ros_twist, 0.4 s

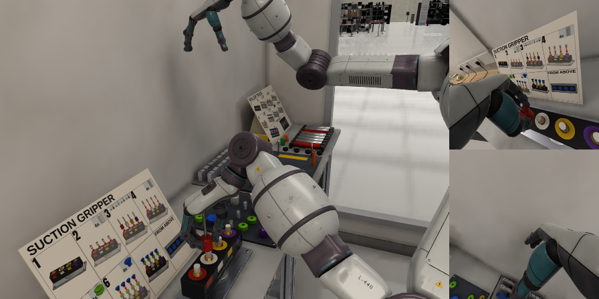R 836 -53 583, 0 0 -100, 100 0 0, 119, tips 21 -14 152, 30 130 154, 6 130 155. L 619 410 159, -1 -1 -100, -75 -66 1, 21, tips 22 -37 153, 34 -79 154, 8 -78 154. Base. Camera 262 1032 670, 40 -84 -36, -91 -42 -4

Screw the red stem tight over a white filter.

right_twist: {linear: {x: 0.000, y: 0.000, z: 0.000}, angular: {x: 0.00, y: 0.00, z: 0.00}}
right_gripper: {position: 0.119}
right_thumb: {thumb_x: 0.000, thumb_y: 0.000, thumb_z: 0.000}
right_index: {index_x: 0.000, index_y: 0.000, index_z: 0.000}
right_middle: {middle_x: 0.000, middle_y: 0.000, middle_z: 0.000}
left_twist: {linear: {x: 0.017, y: 0.089, z: -0.035}, angular: {x: 0.00, y: 0.00, z: 0.15}}
left_gripper: {position: 0.006}
left_thumb: {thumb_x: -0.003, thumb_y: 0.000, thumb_z: 0.002}
left_index: {index_x: 0.000, index_y: 0.000, index_z: 0.000}
left_middle: {middle_x: 0.000, middle_y: 0.000, middle_z: 0.000}
cmd_vel: {linear: {x: 0.000, y: 0.000}, angular: {z: 0.000}}
